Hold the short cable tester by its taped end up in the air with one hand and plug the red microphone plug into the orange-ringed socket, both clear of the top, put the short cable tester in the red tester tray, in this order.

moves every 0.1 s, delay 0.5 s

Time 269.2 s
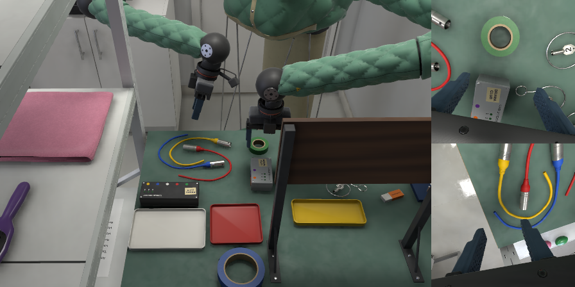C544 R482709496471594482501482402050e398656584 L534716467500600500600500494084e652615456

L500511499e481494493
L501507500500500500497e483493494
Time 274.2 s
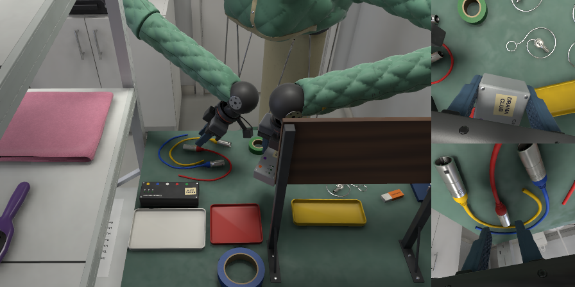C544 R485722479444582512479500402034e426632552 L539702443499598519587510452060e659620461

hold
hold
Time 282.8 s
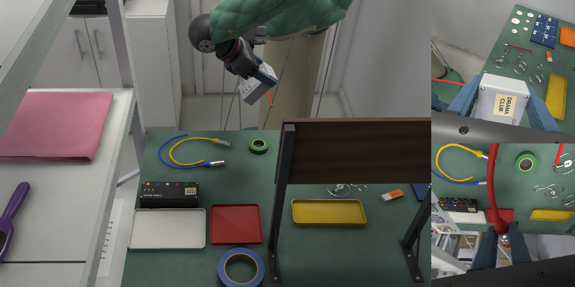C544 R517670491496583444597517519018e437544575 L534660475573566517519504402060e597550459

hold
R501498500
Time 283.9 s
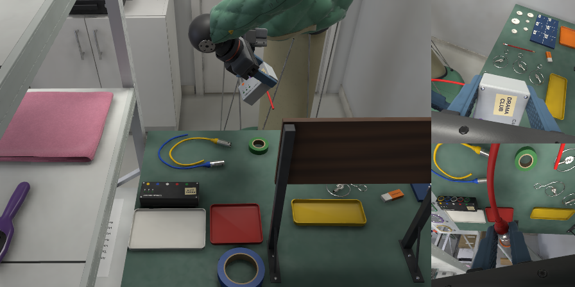C544 R517670488496583444597517519018e438545574 L534660475573566517519504402060e597550459

R501499498499499500500
R501499496 L500498504502501501500
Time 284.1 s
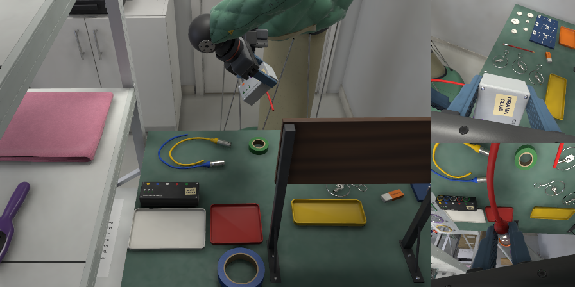C544 R518670487496583445597517519018e438545573 L534660475573566516519503402060e597550459

R501499495498500500500 L500498504503502501500
R501499495498500500500 L499497505503502501500
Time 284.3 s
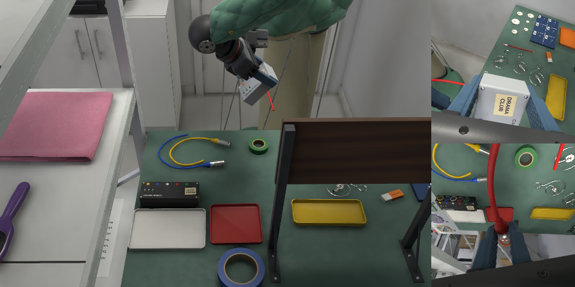C544 R518670487496583445597517519018e439545573 L534660474573566517519504402060e597550459

R501499494 L499497506504502501500
R501499494 L499497507505502501500
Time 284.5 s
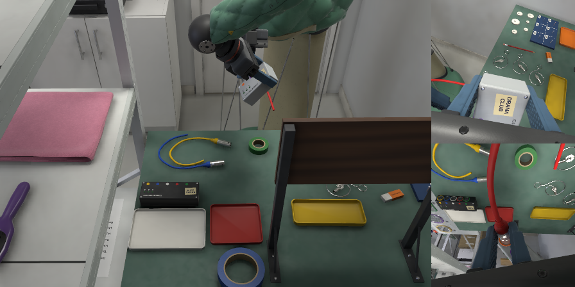C544 R518670487496583445597517519018e439545573 L534660475573566517519504402060e597550459

R501500494
hold
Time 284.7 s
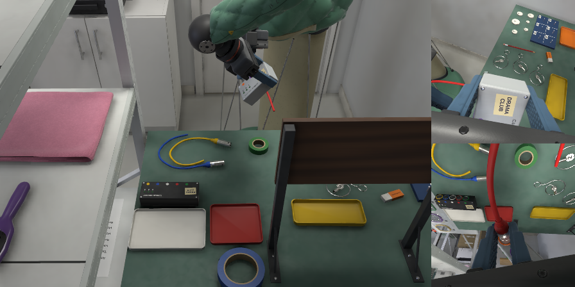C544 R518670486496583444596517520018e439545573 L534660475573566517519505402060e597551458

R501498496 L499498504503501501500
R501497498 L499498504501501501500
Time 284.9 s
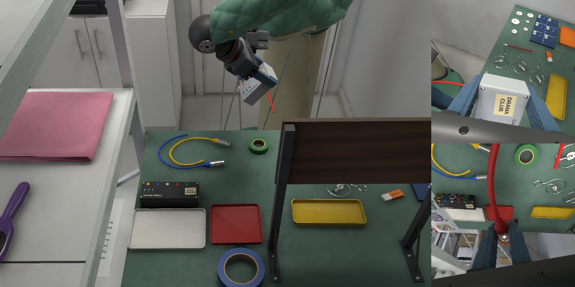C544 R518670486496583444597518519018e439546573 L534660475573566517519504402060e597551458

R501497501500500500500 L500498502499500501500
R501496503 L500498501498499500500
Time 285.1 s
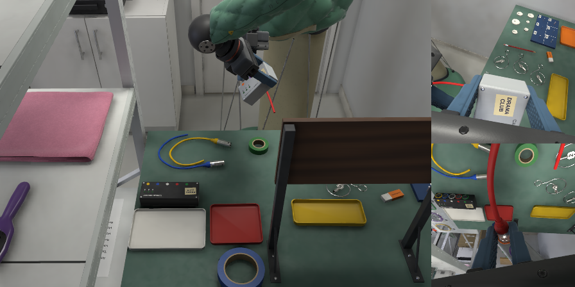C544 R518671485496583444596518520018e439546572 L534660475573566517518506402060e597551458

R501496504 L500498501498499500500
R500497503500500500500 L500498501
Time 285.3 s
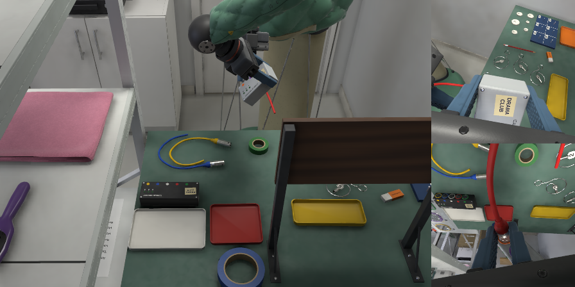C544 R518671485496583444596518520018e439546572 L534660475573566517518506402061e597551458

R500498503
hold
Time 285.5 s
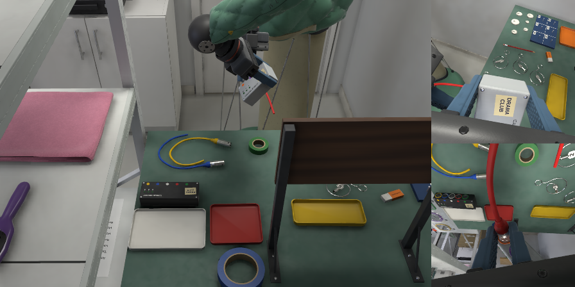C544 R518671484496583444596518519018e439546572 L534660475573566517518505402061e597550458

hold
hold
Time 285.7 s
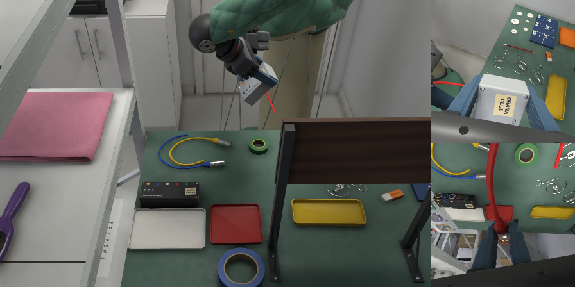C544 R518670485496583445596518519018e440546572 L534660475573566517519504402060e597550459

hold
R500498502500500500522 L500499502500500500500
hold
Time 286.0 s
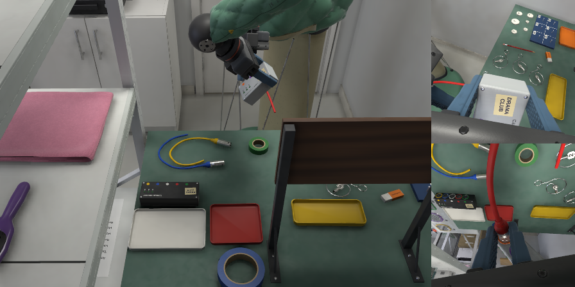C544 R518670485496583445596518519018e440546572 L534660475573566517519504402060e597550459

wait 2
R501498503
R501492507
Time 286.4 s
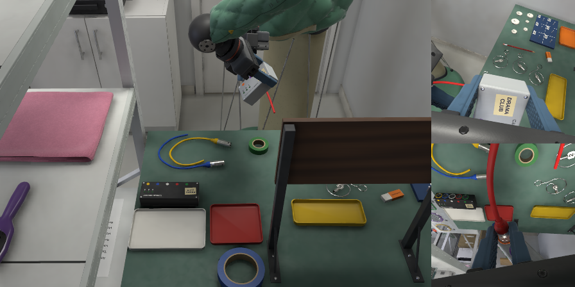C544 R518670485496583445596518519018e440546572 L534660475573566517519504402060e597550459

R501484511500500500512
R501479518e497487513 L499497502
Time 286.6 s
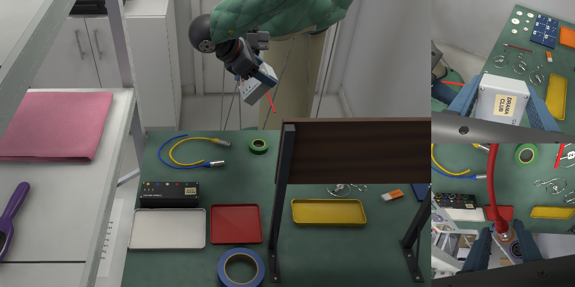C544 R518670485496583445596518519040e440546572 L534660475573566517519504402060e597550459

R501478524501500499518e496485516 L498498500499498501500
R501481525502501499500 L494502494497494503500
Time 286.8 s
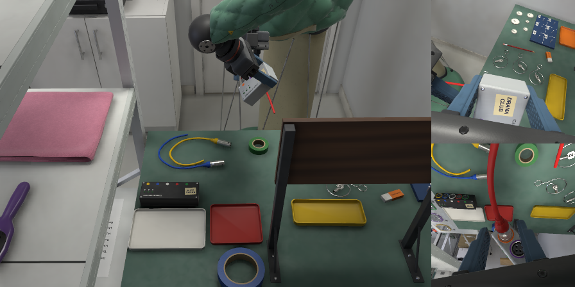C544 R518670485496583445596518519040e440546572 L534660475573566517519504402060e597550459

R501486522502501499500 L490506487494489505500
R501493515502500499500 L484511477491483507500
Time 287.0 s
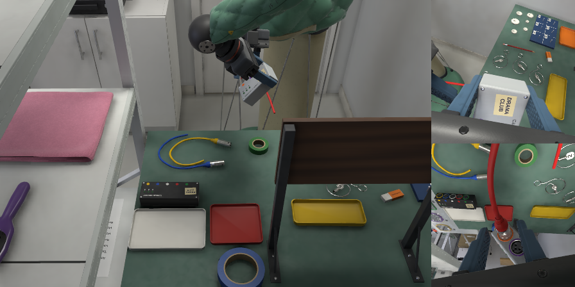C544 R518668486496583445596518519040e439545573 L534660475573566517519504402060e597550459

R500497509501500499500 L478515470488479509500
L474518464486475511500
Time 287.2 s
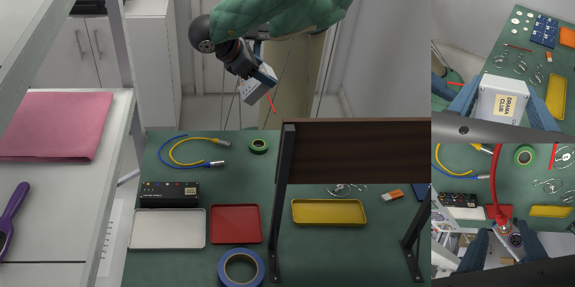C544 R519664490496583445596518520054e439541576 L534660475573566517519504402060e597550459

R500499502500500500503 L473518463485474511500
L473518462484473512500
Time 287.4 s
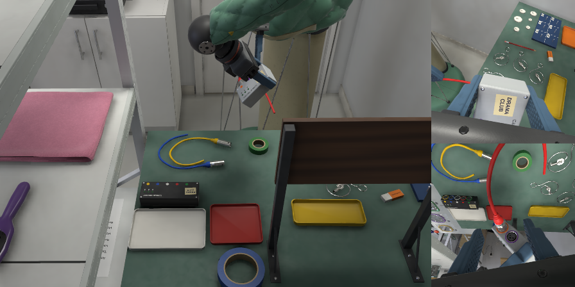C544 R519660495496584446597516519058e438538580 L532661473570569519524502403060e597550458

L472517463484473512500
L472517463484473512500
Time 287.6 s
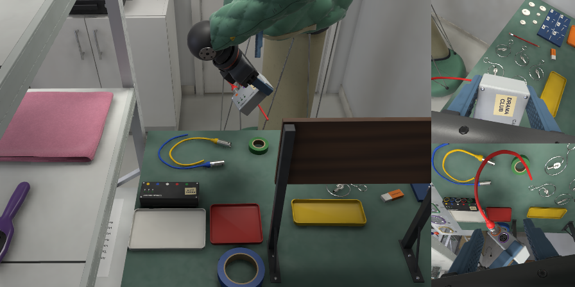C544 R519660497497585447597515519058e437536582 L528664467564573523537497407060e598552458

R500498502 L473517462484473512500
L473517460484473512500
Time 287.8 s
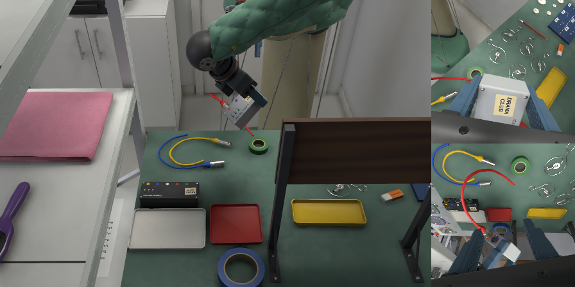C544 R519660497497585447597515519058e437536583 L523668459554580526554491416060e599553457

L472517459484473512500
L474517461485474511500
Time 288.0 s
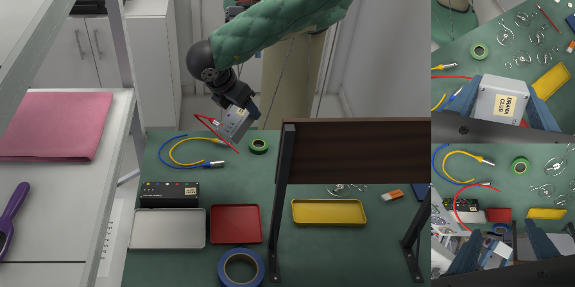C544 R519660497497585447597515519061e437536583 L517672451542587526570487430060e599555456

L477518463486476511500
L486522472488481509500
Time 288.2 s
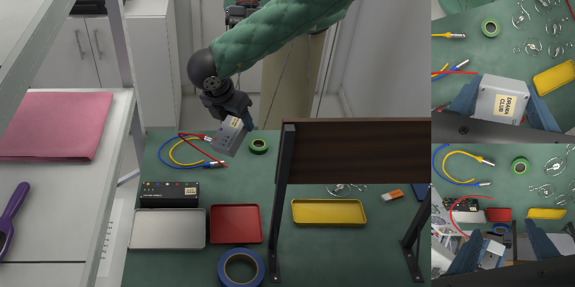C544 R519660498497585447597515519061e437536583 L511676443530592523583486446060e599556455

L495527481491486506500
L505533490495492504500
